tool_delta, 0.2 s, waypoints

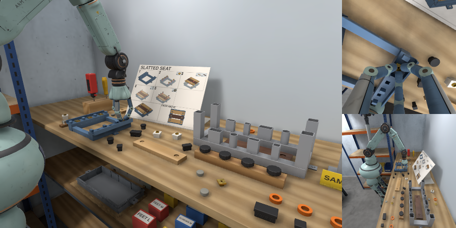R -228 302 900, 0 100 0, 79 0 -61, 10, tips 0 -14 146, 11 6 145, -11 6 145. Base. Camera 354, 0 30 95, 100 2 0

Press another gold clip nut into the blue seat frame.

R500500510500500500504t500499501i502501501m499502501 B500500500
